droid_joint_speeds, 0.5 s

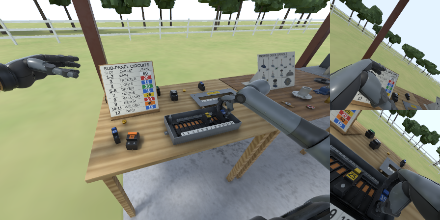R joints -2 76 8 105 68 -63 15, 547 -510 67, 0 -1 -100, 100 -2 0, 34, tips 16 20 123, 26 70 125, 6 70 125, -14 43 56. L joints 36 60 -1 103 -90 50 -115, 587 137 370, 19 -94 -27, -98 -18 -5, 96, tips 17 13 122, 29 -106 124, 6 -107 125, -18 -107 121. Torso joints 588. Base. Camera 133 -26 496, 76 -24 -61, -30 -95 0

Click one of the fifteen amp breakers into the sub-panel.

[0.01, 0.03, 0.03, 0.01, 0.03, -0.04, 0.01, 0.59, -0.007, -0.071, 0.020, 0.002, 0.039, 0.011, 0.000, 0.037, 0.014, 0.000, 0.000, 0.000, 0.00, 0.00, 0.00, 0.00, 0.00, 0.00, 0.00, 0.00, 0.000, 0.000, 0.000, 0.000, 0.000, 0.000, 0.000, 0.000, 0.000, 0.000, 0.000, 0.000, 0.001, 0.000, 0.000, 0.000]
